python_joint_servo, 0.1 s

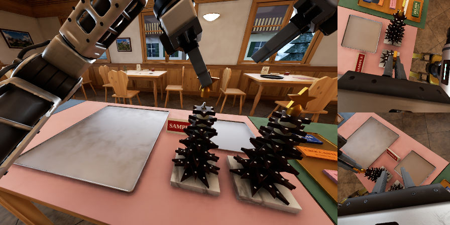R joints 143 43 -105 86 133 -75 -8, 463 -132 1131, 37 52 -77, 81 -58 0, 38. L joints 109 21 -58 85 116 -99 -11, 383 -4 1087, -1 -50 -87, -100 2 0, 7. Torso joints 228. Base. Camera 130 19 1131, 87 19 -45, 21 -98 0
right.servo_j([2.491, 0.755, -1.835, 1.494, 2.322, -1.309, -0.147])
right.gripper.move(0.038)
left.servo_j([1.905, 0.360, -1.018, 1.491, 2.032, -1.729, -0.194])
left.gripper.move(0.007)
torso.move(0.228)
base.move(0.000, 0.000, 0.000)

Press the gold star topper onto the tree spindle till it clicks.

left.servo_j([1.884, 0.367, -1.022, 1.524, 2.020, -1.710, -0.185])
left.gripper.move(0.000)
